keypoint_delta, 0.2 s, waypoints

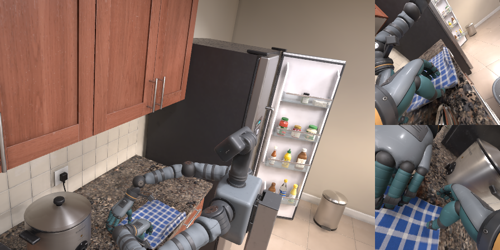R -180 934 1041, 0 100 0, -61 0 -79, 83, tips 15 -2 124, 21 96 125, 4 96 125, -13 96 122, -28 94 107. L -58 927 984, 16 93 34, -41 38 -83, 38, tips 15 -20 125, 21 -74 125, 4 -73 125, -13 -73 121, -27 -76 109. Camera 1886, 5 35 94, 99 -14 0

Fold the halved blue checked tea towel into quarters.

R502480503502500503498499495t500499500i500500500m500501500r500500500l500503499 L497475499497501494501499502t500500500i500500500m500500500r500500500l500500500
